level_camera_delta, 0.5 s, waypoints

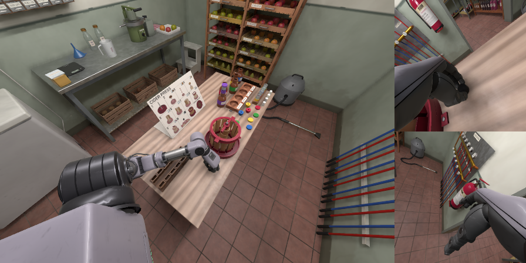R 427 287 -374, 0 100 0, 91 0 42, 96, tips 15 -12 123, 26 105 124, 5 106 125, -16 106 122, -40 102 103. L 77 768 285, 0 100 0, -81 0 58, 17, tips 15 -32 124, 22 -64 125, 5 -62 125, -11 -40 64, -27 -38 58. Base. Head 65 54. Camera 789, 0 81 59, 100 0 0

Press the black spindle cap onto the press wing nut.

R500500500t500500500 L502442501501500502484t503473489i499513495m500514494r500500496l500500496 B500500500
